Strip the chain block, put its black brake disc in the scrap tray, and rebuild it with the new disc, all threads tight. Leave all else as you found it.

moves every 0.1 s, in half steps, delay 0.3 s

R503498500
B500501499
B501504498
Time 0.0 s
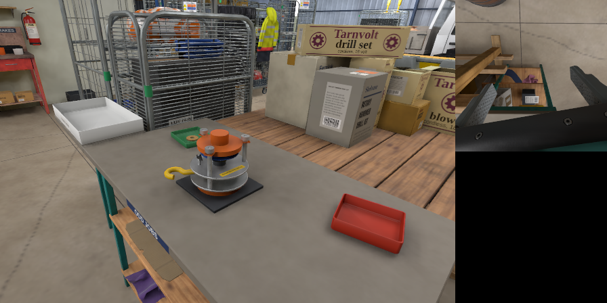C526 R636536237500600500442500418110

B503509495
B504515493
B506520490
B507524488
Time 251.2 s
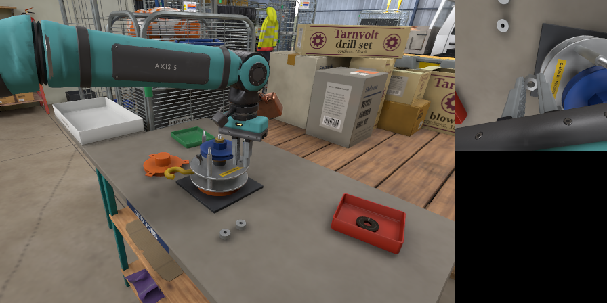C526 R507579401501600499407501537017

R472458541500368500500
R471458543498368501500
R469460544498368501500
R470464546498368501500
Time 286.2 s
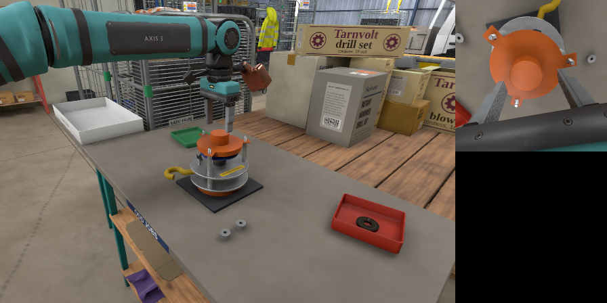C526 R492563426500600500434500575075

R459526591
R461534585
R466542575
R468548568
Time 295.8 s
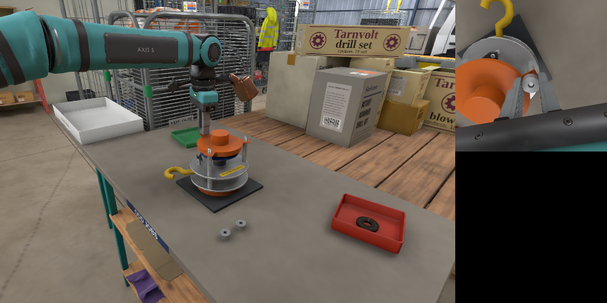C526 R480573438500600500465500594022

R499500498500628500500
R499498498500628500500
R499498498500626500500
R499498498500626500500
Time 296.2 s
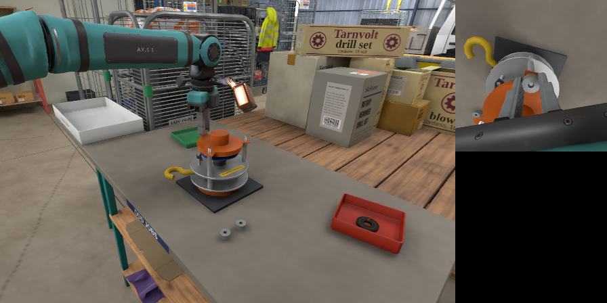C526 R480573438500600500545500589022

R499498498500626500500
R499498498500628500500
R499498498500626500500
R499498498500598500500
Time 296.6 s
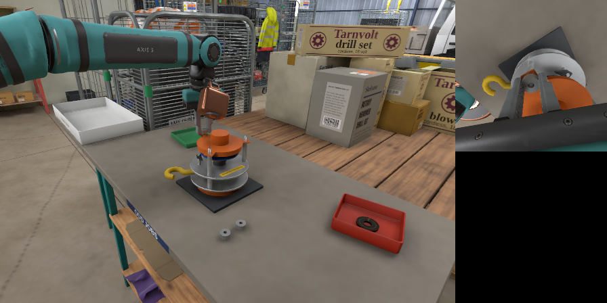C526 R480573438500600500596500529022

R499498498500554500500
hold
hold
R499498498500500500500
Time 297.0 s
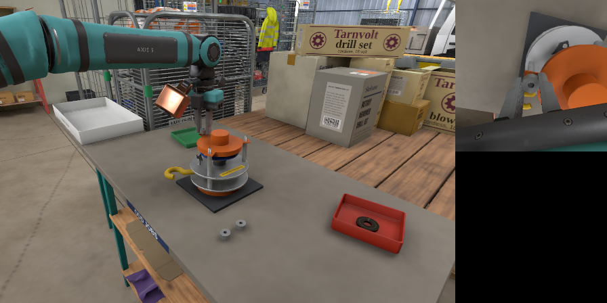C526 R480573438500600500589500454022

R499498498500500500511
R499498498500498500500
R499498498500490500500
R499498498500462500500
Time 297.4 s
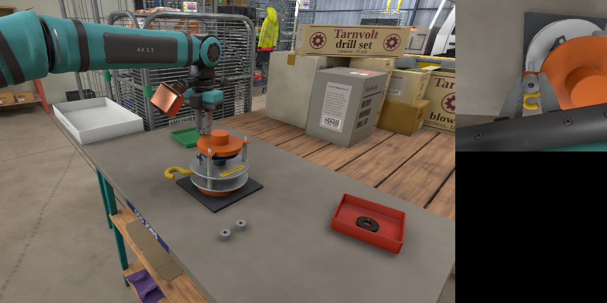C526 R480573438500600500585500447022

R499498498500420500500
R500498497500388500500
R500498497500374500500
R499498498500372500500
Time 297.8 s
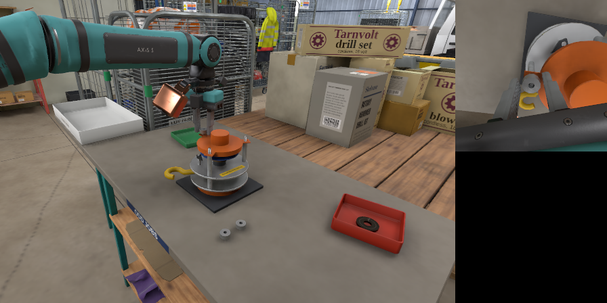C526 R480573438500600500592500460033

R499498498500372500500
R499498498500374500500
R499498498500374500500
R499498498502372499500
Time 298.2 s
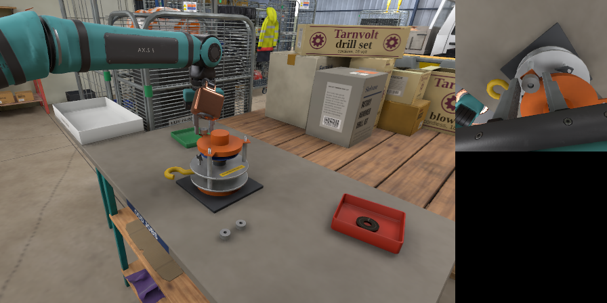C526 R480573438500600500593500537033

R499498498502372499500
R497498497502372499500
R497498497500372500500
R499498498500372500500
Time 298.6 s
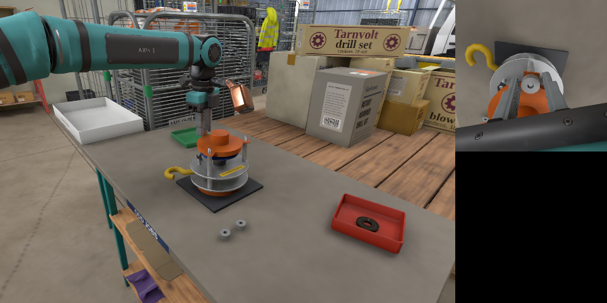C526 R480573438500600500537500593033

R499496498500372500500
R499496498503374500500
R500496497503374500500
R500498497501372502500
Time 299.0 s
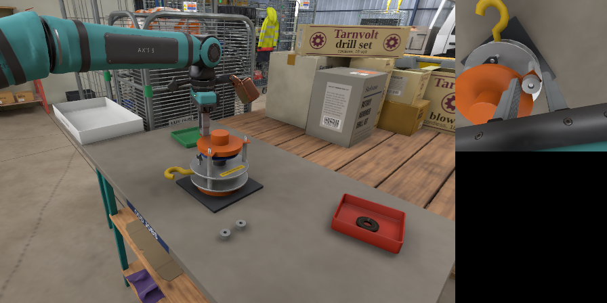C526 R480574438500600499458501591033

R499498498500372500500
R499498498500374500500
R499498498500404500500
R500498497500446500479
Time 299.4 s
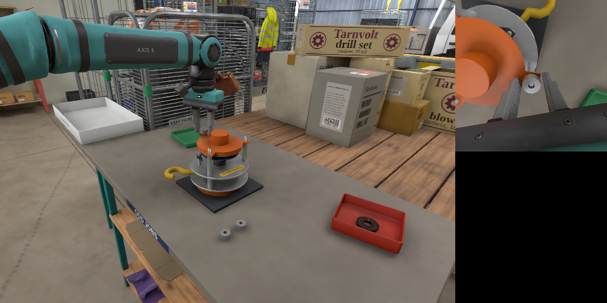C526 R480573438500600500405500531033

R499498498501484502500
R499498498501508502500
R499498498500544500500
R499498498500584500500
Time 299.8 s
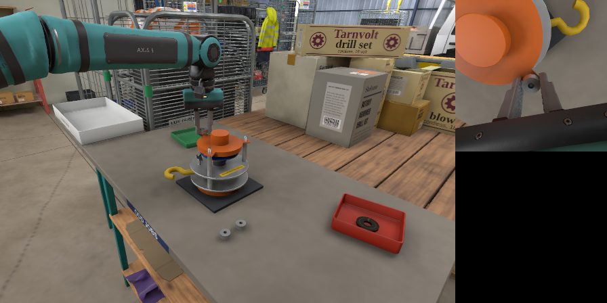C526 R480573438500600500402500478023

R499498498500614500500
R499498498500626500500
R499498498502628499500
R499498498502628499500
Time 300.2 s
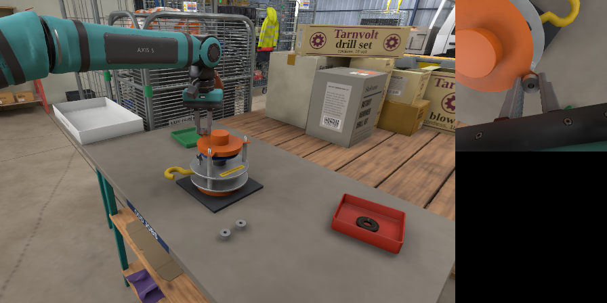C526 R480574438500600500401500511022

R499498498502628499500
R499498498502628499500
R499498498502628499500
R499498498502628499500
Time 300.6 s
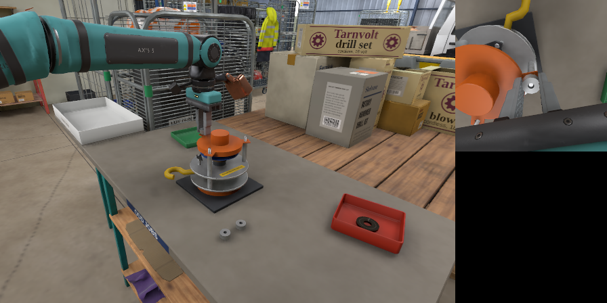C526 R480574438500600500440500580022

R499498498500628500500
R499498498500628500500
R499498498499628498500
R499498498499628498500
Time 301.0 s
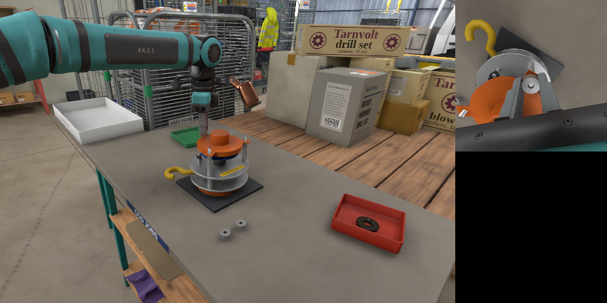C526 R480574438500600500518500598022

R499498498499630498500
R499498498499630498500
R499498498499628498500
R499498498499628498500
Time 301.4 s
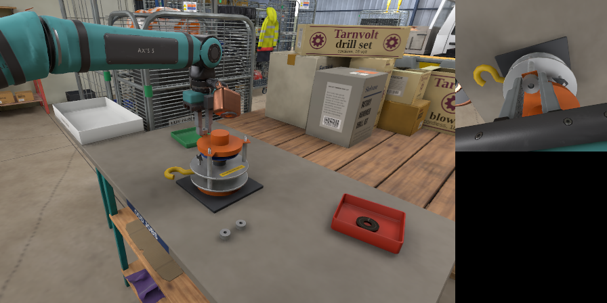C526 R480574438500600500584500554022

R499498498500624500500
R499498498500592500500
hold
hold
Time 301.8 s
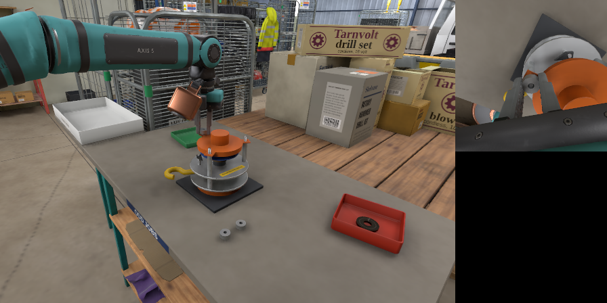C526 R480574438500600500597500475022

R499498498500502500500
hold
hold
R499498498500494500511
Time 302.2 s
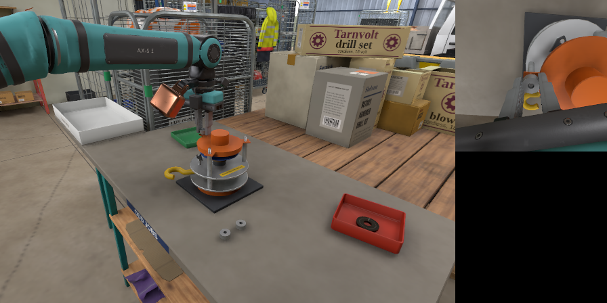C526 R480574438500600500585500447022

R499498498500480500500
R499498498500444500500
R499496498499404498500
R500496497499380498500
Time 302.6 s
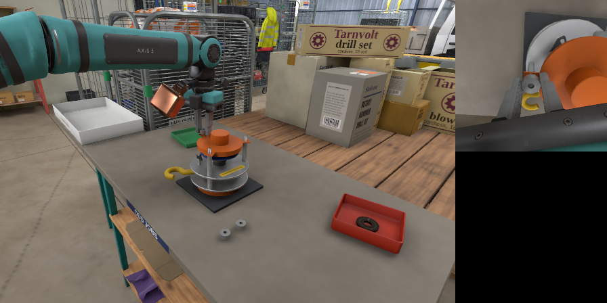C526 R480574438500600500586500449033

R499496498500372500500
R499498498500374500500
R499498498500374500500
R499498498500374500500
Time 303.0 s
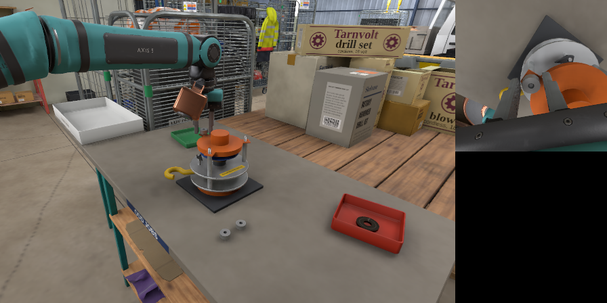C526 R480574438500600500600500505033

R499498498500374500500
R499498498502374499500
R497498497502374499500
R497498497502374499500
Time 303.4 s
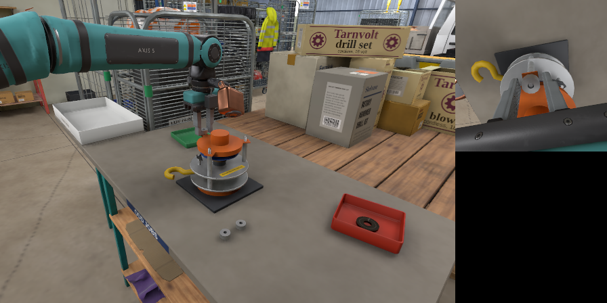C526 R480574438499600500565501576033

R500498497500372500500
R500498497500370500500
R499496498500372500500
R499496498503374500500
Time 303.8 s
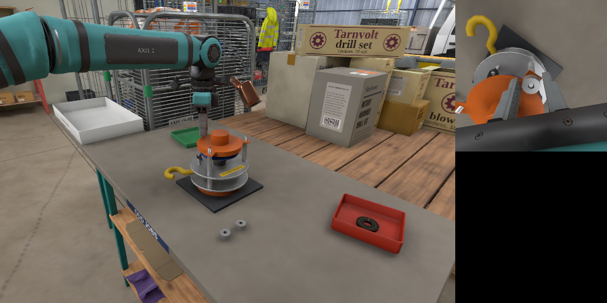C526 R480574438500600500490500600033

R499496498503374500500
R500498497501374502500
R499498498500374500500
R499498498500374500500
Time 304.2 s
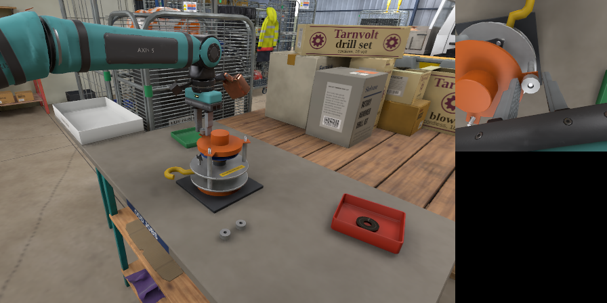C526 R480574438500600500421500561033

R499498498500374500500
R499498498500374500500
R499498498501374502500
R500498497501384502500
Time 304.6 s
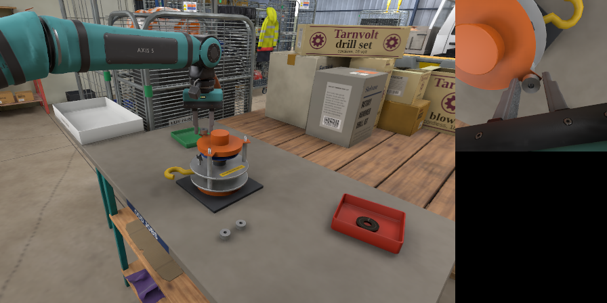C526 R480574438500600500401500485033

R500496497500422500500
R499496498500464500480
R499496498498496501500
R499498498498520501500
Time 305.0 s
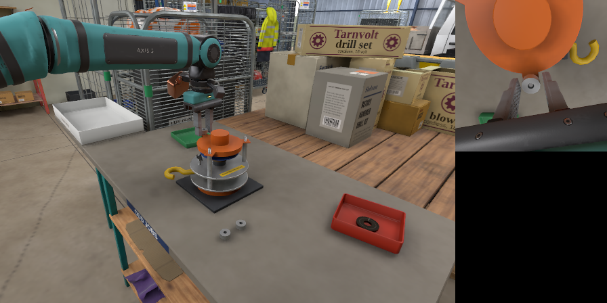C526 R480574438500600500440500420033

R499498498500558500500
R499498498500596500500
R499498498502620499500
R499498498502626499500
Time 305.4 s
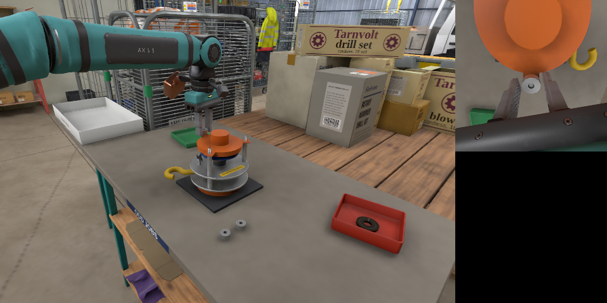C526 R480574438500600500440500420033

R499498498500626500500
R499498498500626500500
R499498498502626499500
R499498498500626500500
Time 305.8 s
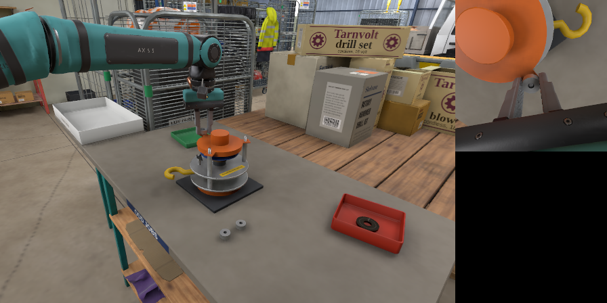C526 R480574438500600500402500481024

R499498498499626498500
R499498498499626498500
R499498498499626498500
R499498498499626498500
